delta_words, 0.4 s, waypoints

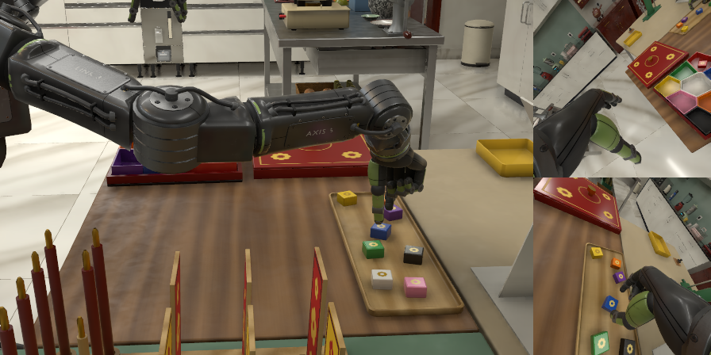R 188 443 974, -2 100 0, 45 1 89, 24, tips 15 20 124, 16 74 125, 6 43 74, -10 40 66, -21 39 59. L -263 220 1589, 0 100 1, -100 0 4, 96, tips 15 12 123, 21 -106 124, 4 -106 125, -13 -107 122, -28 -104 102. Base. Camera 495, 0 37 93, 100 1 0

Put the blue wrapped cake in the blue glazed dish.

R left 2 down 14 near 2 ccw 2 tipright 1 open 1t500500500m500500500r500500500l500500500 L left 1 B500500500
